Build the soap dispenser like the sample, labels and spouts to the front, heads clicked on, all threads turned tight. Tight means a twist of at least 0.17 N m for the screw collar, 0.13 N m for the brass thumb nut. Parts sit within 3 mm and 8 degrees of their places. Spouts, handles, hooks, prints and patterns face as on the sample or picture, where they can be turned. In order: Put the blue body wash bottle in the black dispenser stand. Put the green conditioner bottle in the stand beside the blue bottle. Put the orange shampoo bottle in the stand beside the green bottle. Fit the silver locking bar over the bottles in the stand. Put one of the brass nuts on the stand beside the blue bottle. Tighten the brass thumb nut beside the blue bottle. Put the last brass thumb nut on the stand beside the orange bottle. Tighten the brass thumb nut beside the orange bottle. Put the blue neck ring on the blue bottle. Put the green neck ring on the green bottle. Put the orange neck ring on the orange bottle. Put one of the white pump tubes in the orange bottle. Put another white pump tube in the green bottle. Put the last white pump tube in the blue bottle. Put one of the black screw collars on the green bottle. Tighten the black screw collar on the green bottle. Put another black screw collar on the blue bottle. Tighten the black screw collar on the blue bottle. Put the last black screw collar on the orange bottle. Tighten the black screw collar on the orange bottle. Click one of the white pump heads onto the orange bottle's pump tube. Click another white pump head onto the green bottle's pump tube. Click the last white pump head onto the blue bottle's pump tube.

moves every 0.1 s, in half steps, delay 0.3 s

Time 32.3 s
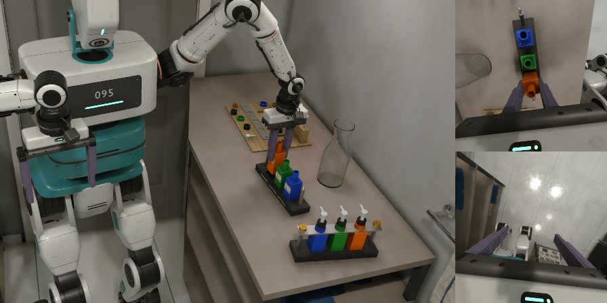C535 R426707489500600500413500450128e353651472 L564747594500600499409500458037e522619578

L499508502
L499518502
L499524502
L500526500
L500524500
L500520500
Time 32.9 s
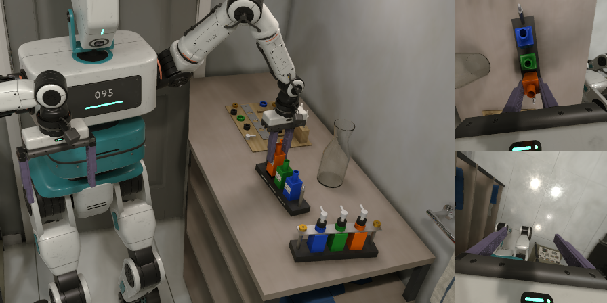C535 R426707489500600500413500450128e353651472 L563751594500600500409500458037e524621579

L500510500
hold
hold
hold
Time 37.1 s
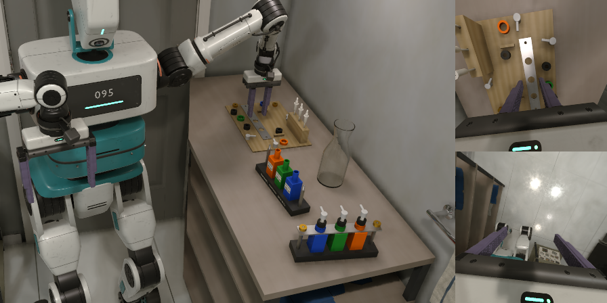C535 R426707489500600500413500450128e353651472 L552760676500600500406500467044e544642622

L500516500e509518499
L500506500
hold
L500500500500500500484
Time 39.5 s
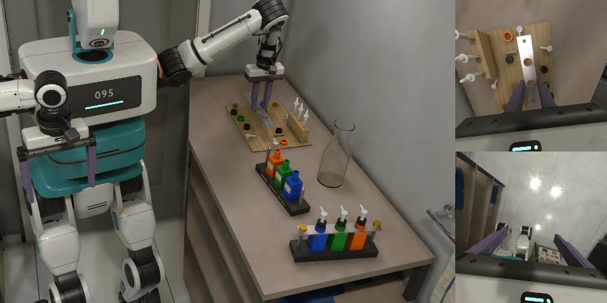C535 R426707489500600500413500450128e353651472 L554748667501600501406501466033e541633606

L519478394498498499500e471488410
L519476394498498499500
L519476394498496499500
L516476396
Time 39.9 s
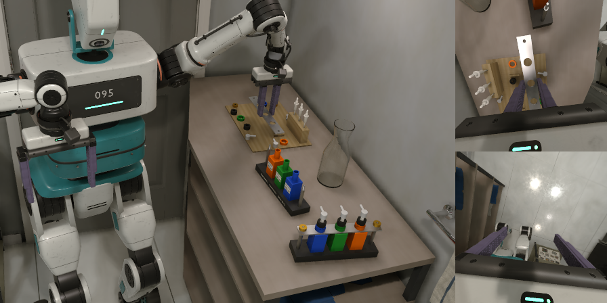C535 R426707489500600500413500450128e353651472 L558742644500600501407500464033e535629585

L516474396497498501500
L519474394497496501500
L519476394
L519476394498498499500
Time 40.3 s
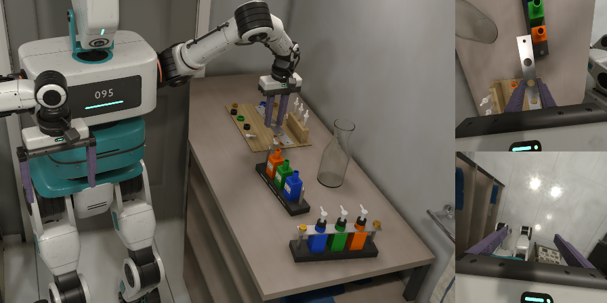C535 R426707489500600500413500450128e353651472 L563736618500600501408500462033e525628566

L520478397498498499500
L519486401498498499500
L516500410498498499500
L508518444500498500500
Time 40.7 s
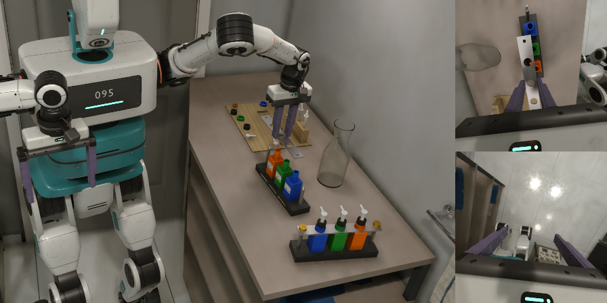C535 R426707489500600500413500450128e353651472 L567731594500600501409500460033e514631551

L503532478
L503530497
L502520501498500499500
L500508500
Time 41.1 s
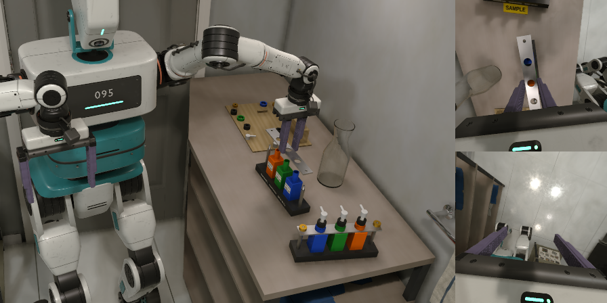C535 R426707489500600500413500450128e353651472 L569734581500600501409500458033e510636545

hold
hold
hold
hold
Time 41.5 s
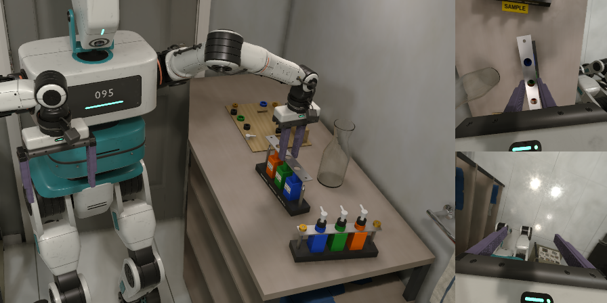C535 R426707489500600500413500450128e353651472 L569737581500600500409500458033e512637545

L502506501
L502516501
L502524501
L500526500
L499526502
L500524500
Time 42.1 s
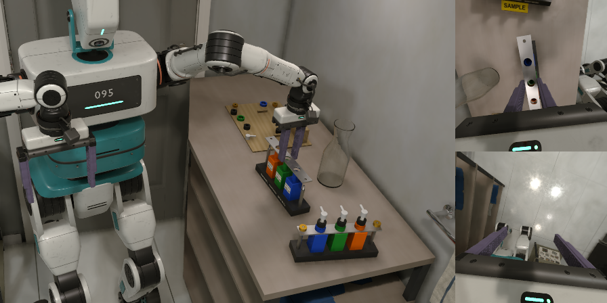C535 R426707489500600500413500450128e353651472 L570739581500600500409500458033e513638545

L500522500
L500518500
L500510500
hold
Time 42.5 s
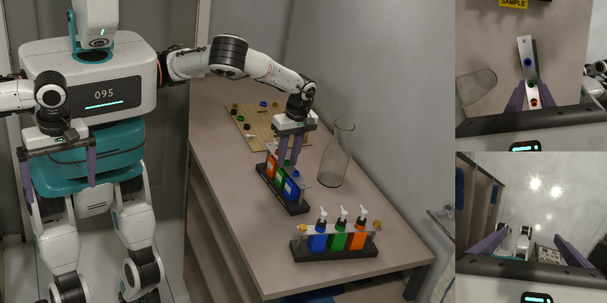C535 R426707489500600500413500450128e353651472 L569745581500600500409500458033e515640545

hold
L500502500500500500510
L500502500500500500509
hold
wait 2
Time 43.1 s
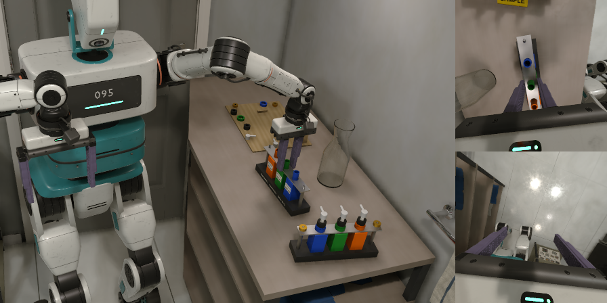C535 R426707489500600500413500450128e353651472 L569747581500600500409500458033e516641545

hold
L507500504
L507486504
L506468506501498498500
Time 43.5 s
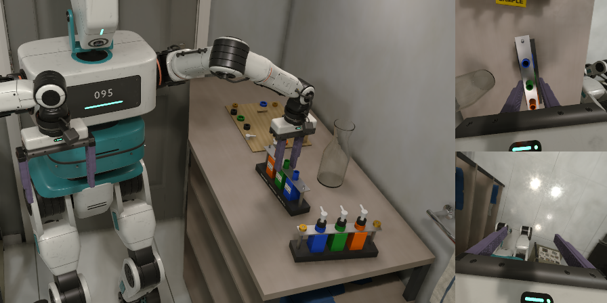C535 R426707489500600500413500450128e353651472 L569747581499600500409499458041e516641545

L498440512500494500500
L491424527500488500489
L483442557500474500500
L473472586500462500500
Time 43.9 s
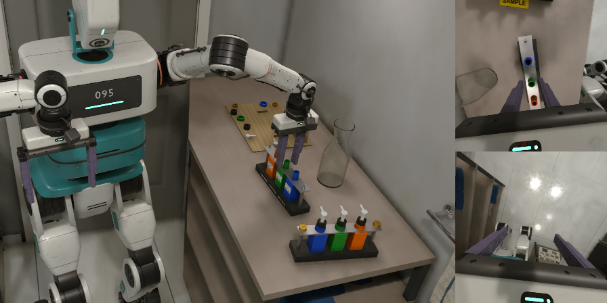C535 R426707489500600500413500450128e353651472 L569739583500600500410500456042e513638546

L470500600500456500500
L470514602500454500500
L470518602502454501500
L470520602502454501500
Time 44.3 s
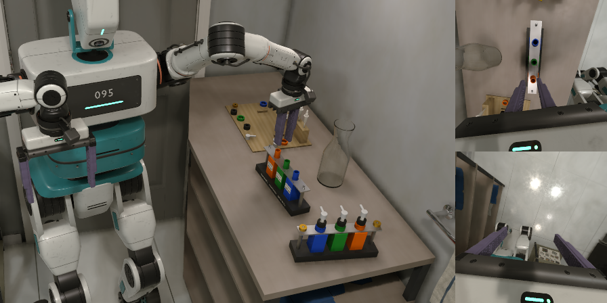C535 R426707489500600500413500450128e353651472 L563732602501600499427500431031e515633551

L470520602502454501500
L470518602502454501500
L471518604502456501500
L471520604500456500500
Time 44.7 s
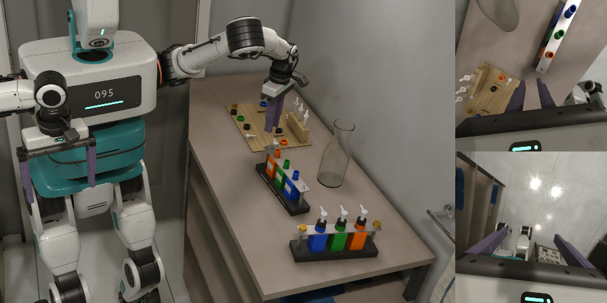C535 R426707489500600500413500450128e353651472 L557736622500600500452500412031e528633562

L470520602500454500500
L470518602502454501500
L470518602502454501500
L470518602502454501500
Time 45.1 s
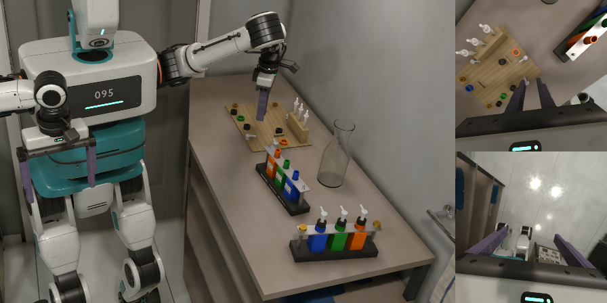C535 R426707489500600500413500450128e353651472 L549741648500600499490499400031e540636580

L470518602503456499500
L470518602503456499500
L470520602502454501500
L472520602502454501500
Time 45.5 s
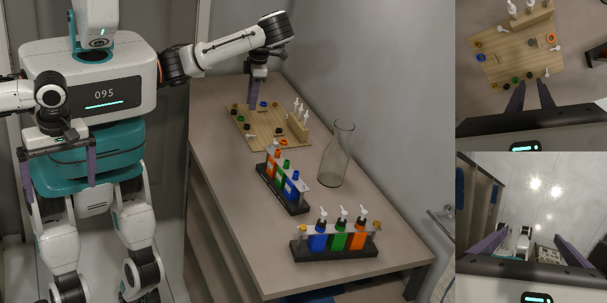C535 R426707489500600500413500450128e353651472 L543744668500600500521499402031e548644601

L471524598500456500500
L474528590503460499500
L481538561503474499500
L492542529503488499500
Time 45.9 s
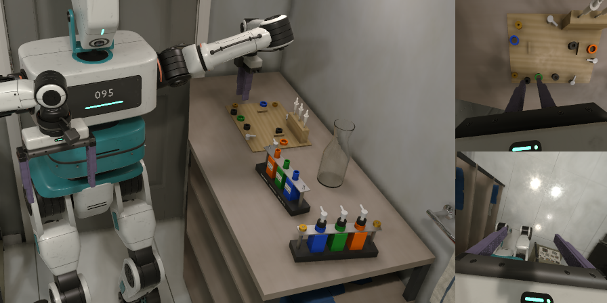C535 R426707489500600500413500450128e353651472 L535750693500600499557499418031e551656622

L499532510
L502520501
L501510498500500500500
L500502500
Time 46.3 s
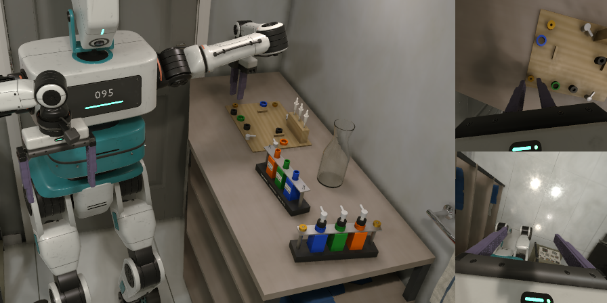C535 R426707489500600500413500450128e353651472 L533757699500600500564500423031e550664630

hold
hold
hold
L500508500
L500516500
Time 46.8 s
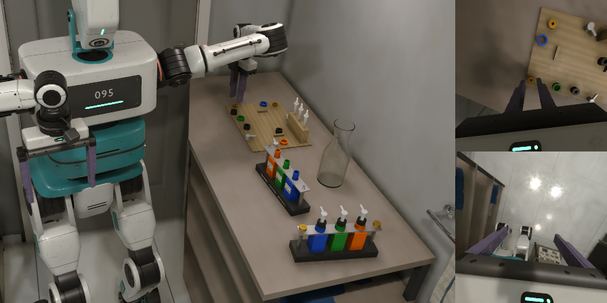C535 R426707489500600500413500450128e353651472 L533758699500600500564500423031e550664630

L500526500
L500532500502502501500
L500528500
L500520500500500500500
hold
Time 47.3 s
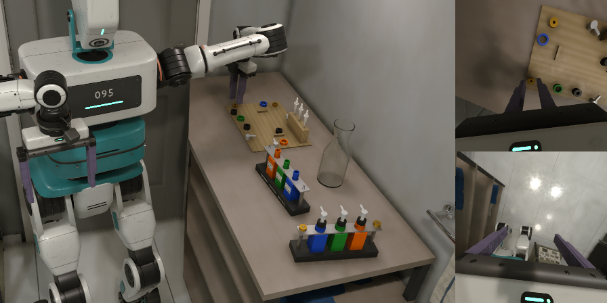C535 R426707489500600500413500450128e353651472 L533763699500600500564500423031e549666632

hold
L500500500500500500482
hold
hold
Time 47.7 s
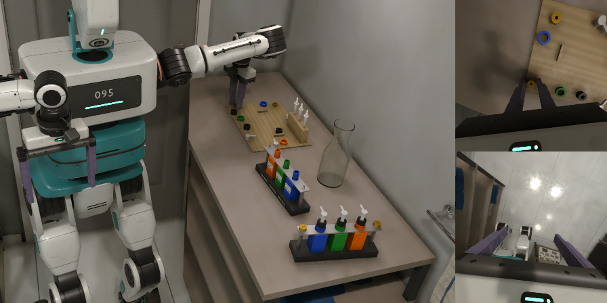C535 R426707489500600500413500450128e353651472 L533766699500600500564500423031e549667632

hold
hold
hold
L501484498
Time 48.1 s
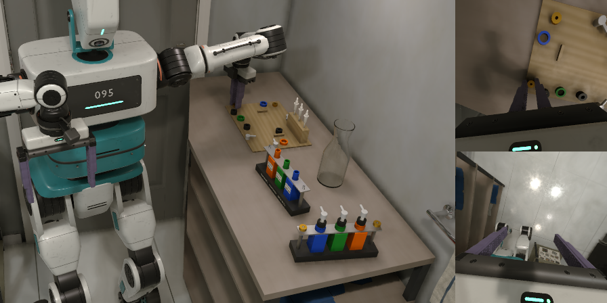C535 R426707489500600500413500450128e353651472 L533766699500600500564500423019e549667633

L503468492500496500490
L510458465500484500500
L522456436500470500500
L529462415499460502500
L530472405499454502500
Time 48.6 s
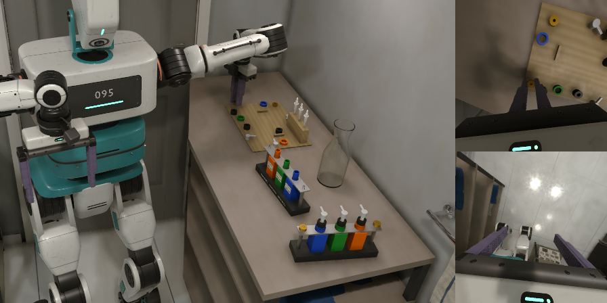C535 R426707489500600500413500450128e353651472 L534760696500600500568500427019e550662628

L531476401498452499500
L532476399498454499500
L532476399498454499500
L532476399497452501500
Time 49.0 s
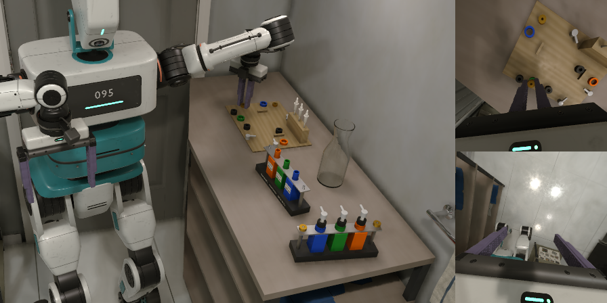C535 R426707489500600500413500450128e353651472 L541753675500600501589500453019e550649609

L532476399497452501500
L531478401498452499500
L533476401498452499500
L534476400498452499500
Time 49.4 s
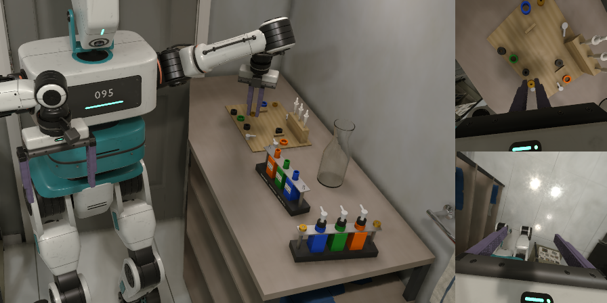C535 R426707489500600500413500450128e353651472 L549748653500600501599500488019e547644586

L532476399497452501500
L531476401499452502500
L533476401500452500500
L532476399498452499500
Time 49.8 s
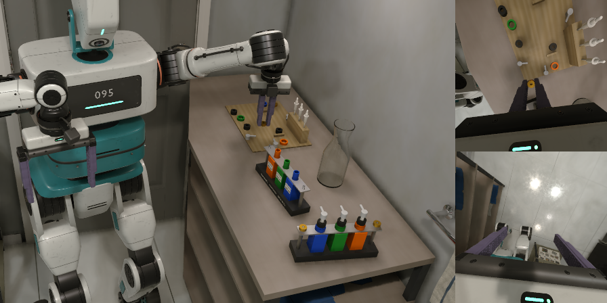C535 R426707489500600500413500450128e353651472 L557742628500600501596500529019e538645564

L532476399498450499500
L533476401498450499500
L533476401498452499500
L533476401498452499500
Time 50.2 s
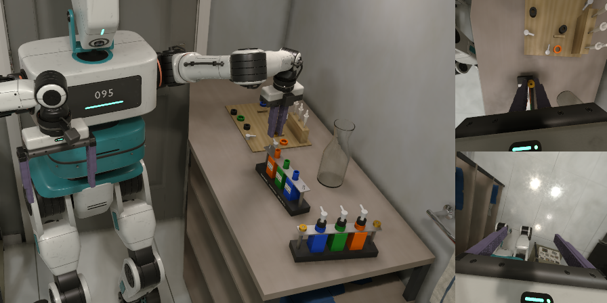C535 R426707489500600500413500450128e353651472 L564737605500600501579499562019e525650546

L533476401498452499500
L534476400498452499500e465512478
L532476399498452499500e470510482
L531478401498452499500e480514485
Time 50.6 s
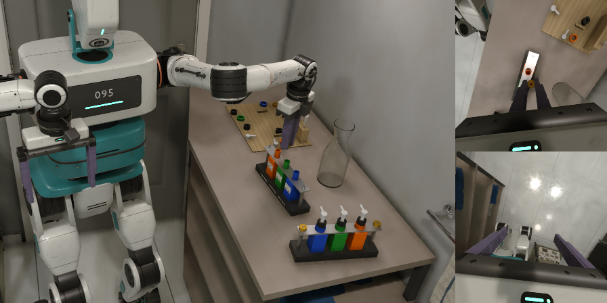C535 R426707489500600500413500450128e353651472 L571732586500600501555499583019e514655537

L531488407498454499500e489516490
L528502417498458499500e494518492
L517520449498474499500
L506532481498490499500
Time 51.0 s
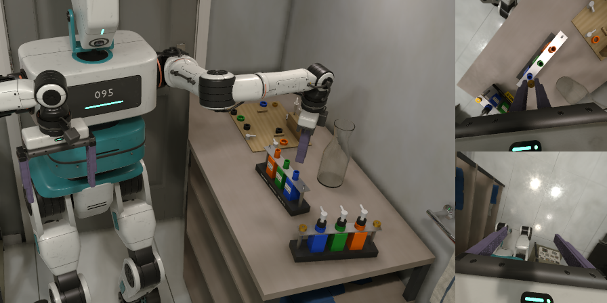C535 R426708489500600500413500450128e353651472 L579728562500600501519499598019e509658533

L501530498
L499520502
L499510502
hold
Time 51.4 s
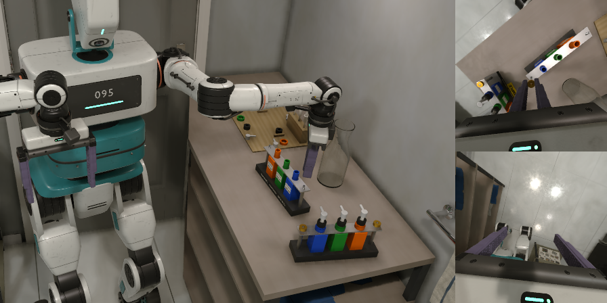C535 R426707489500600500413500450128e353651472 L580733557500600500511500599019e510662532

hold
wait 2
L500510500
L502524501
L502534501
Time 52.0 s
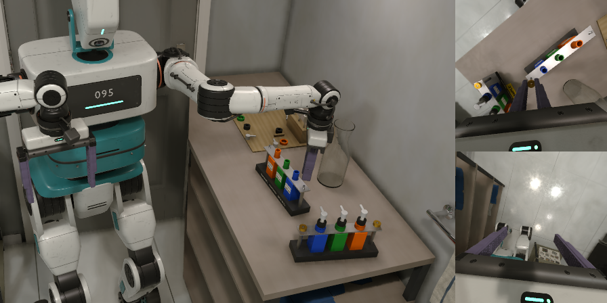C535 R426707489500600500413500450128e353651472 L580735557500600500511500599019e510663532

L500536500
L500530500
L500522500
L500512500
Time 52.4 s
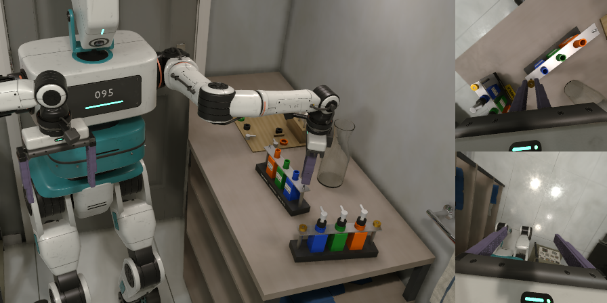C535 R426707489500600500413500450128e353651472 L580741557500600500511500599019e510666531

hold
hold
L500502500500546500500
L502500501500596500500
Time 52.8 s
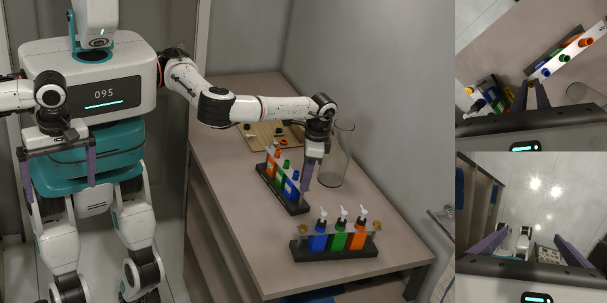C535 R426707489500600500413500450128e353651472 L580744557500600500511500599019e510668531

L502500501500612500500e501482504
L502500501500612500500
L502500501500612500500
L502500501500612500500
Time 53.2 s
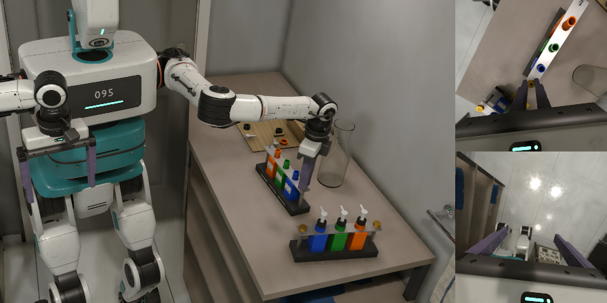C535 R426708489500600500413500450128e353652472 L580744557500600500571500571019e511666532

L502500501500612500500
L502500501500614500500e504478508
L500500500500614500500
L500500500500612500500
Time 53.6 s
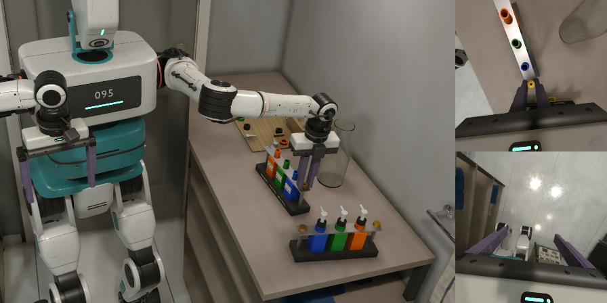C535 R426707489500600500413500450128e353652473 L580744557500600501600500503019e511663532

L500500500500612500500
L500500500499612502500
L500500500499612502500
L500500500500612500500
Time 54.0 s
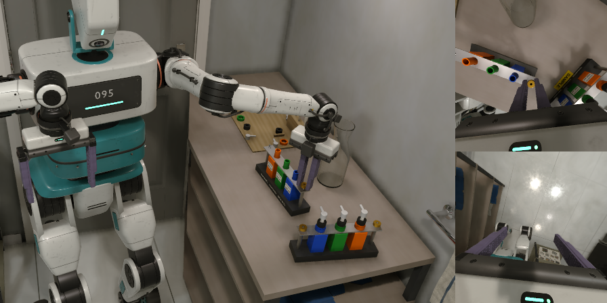C535 R426707489500600500413500450128e353652472 L581744557500600501567500426019e511659534

L500500500500612500500e506474513
L500500500499612502500
L500500500499612502500
L500500500500612500500
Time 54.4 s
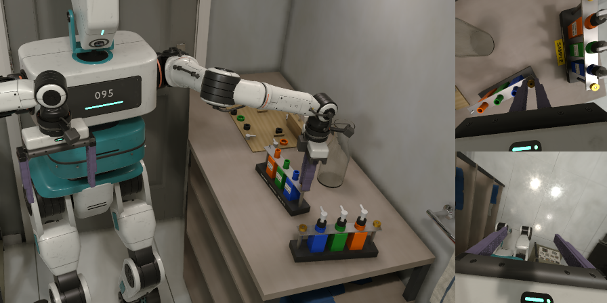C535 R426707489500600500413500450128e353652472 L581744557500600500487500401019e512654536

L500500500500614500500
L500500500500614500500
L500500500500612500500
L499500502499612502500e511468525
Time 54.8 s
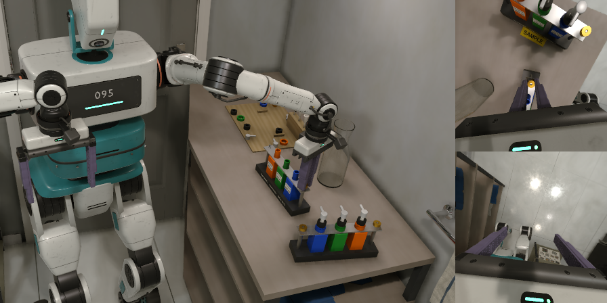C535 R426707489500600500413500450128e353652472 L581744557500600500411500455019e513649539

L499500502499612502500
L499500502500608500500
L500500500500588500500
L500500500499564502510
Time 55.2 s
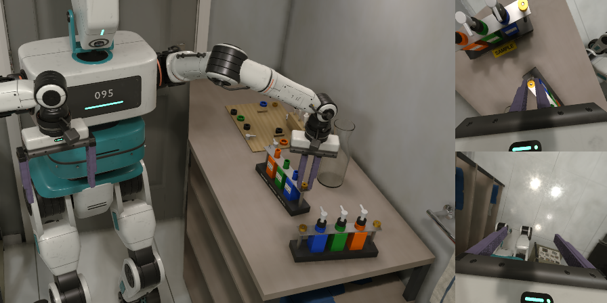C535 R426708489500600500413500450128e353652472 L580744557500600500404500529019e515643543

L500500500500534500508
L500500500500510500500
hold
L500500500500492500500
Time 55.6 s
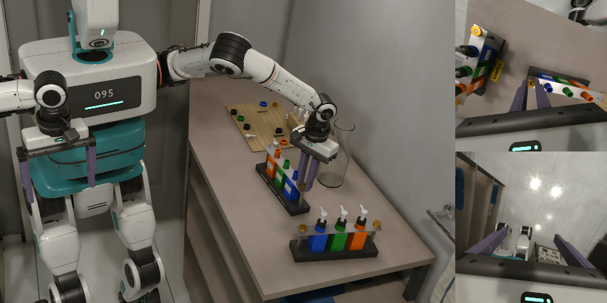C535 R426707489500600500413500450128e353652473 L580744557500600500430500571019e516639547

L499500502500454500500
L499500502500412500500
L502502501500394500500
L500502500500392500500
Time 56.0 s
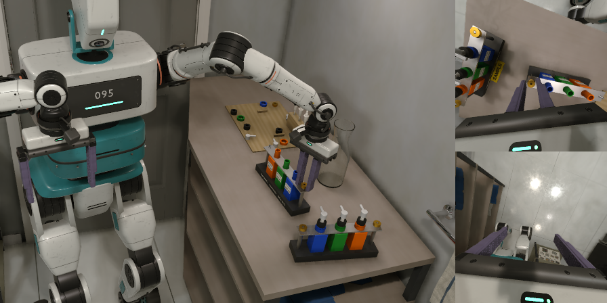C535 R426707489500600500413500450128e353652472 L580744557500600500415500552027e515640546

L501500498500392500500
L500500500500390500500
L500500500500390500500
L500500500500392500500
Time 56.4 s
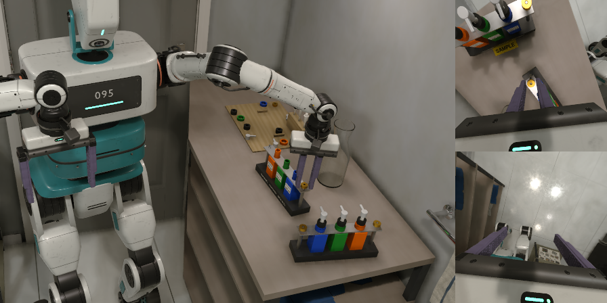C535 R426707489500600500413500450128e353652472 L580744557500600500402500482027e514646540

L500500500500392500500
L500500500500392500500
L500500500500390500500e497518490
L500500500501390498500
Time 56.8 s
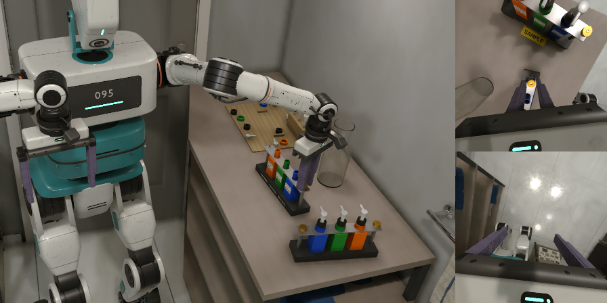C535 R426707489500600500413500450128e353652472 L580744557500600500457500410027e512652537

L500500500500392500500
L500500500500392500500
L500500500500392500500
L500502500502392501500
